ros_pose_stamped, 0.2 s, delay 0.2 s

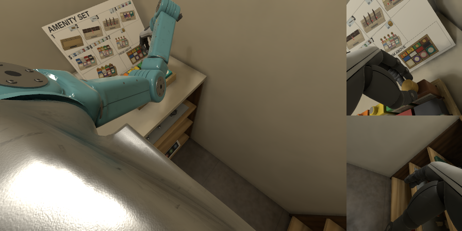R 138 -321 685, 0 0 -100, 88 -48 0, 96, tips 15 -12 123, 21 106 124, 4 106 125. L 510 527 979, -1 -1 -100, 19 -98 1, 18, tips 16 -30 124, 24 -63 125, 6 -63 125. Base. Head 40 58. Camera 98 44 1421, 40 34 -85, 65 -76 0
right_pose: {position: {x: 0.1379, y: -0.3206, z: 0.6845}, orientation: {x: -0.860, y: -0.511, z: 0.002, w: 0.000}}
right_gripper: {position: 0.0960}
right_thumb: {thumb_x: 0.0150, thumb_y: -0.0120, thumb_z: 0.1231}
right_index: {index_x: 0.0212, index_y: 0.1056, index_z: 0.1242}
right_middle: {middle_x: 0.0041, middle_y: 0.1063, middle_z: 0.1253}
left_pose: {position: {x: 0.5103, y: 0.5270, z: 0.9790}, orientation: {x: 0.995, y: 0.097, z: -0.004, w: 0.007}}
left_gripper: {position: 0.0178}
left_thumb: {thumb_x: 0.0161, thumb_y: -0.0305, thumb_z: 0.1240}
left_index: {index_x: 0.0242, index_y: -0.0632, index_z: 0.1252}
left_middle: {middle_x: 0.0065, middle_y: -0.0633, middle_z: 0.1252}
base: {forward: 0.0000, left: 0.0000, turn_left: 0.000}
head: {pan: 0.702, tilt: 1.016}

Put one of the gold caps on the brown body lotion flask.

left_pose: {position: {x: 0.5101, y: 0.5270, z: 0.9769}, orientation: {x: 0.999, y: 0.049, z: -0.004, w: 0.006}}
left_gripper: {position: 0.0028}
left_thumb: {thumb_x: 0.0171, thumb_y: -0.0472, thumb_z: 0.1187}
left_index: {index_x: 0.0222, index_y: -0.0563, index_z: 0.1227}
left_middle: {middle_x: 0.0061, middle_y: -0.0547, middle_z: 0.1218}
head: {pan: 0.699, tilt: 1.015}
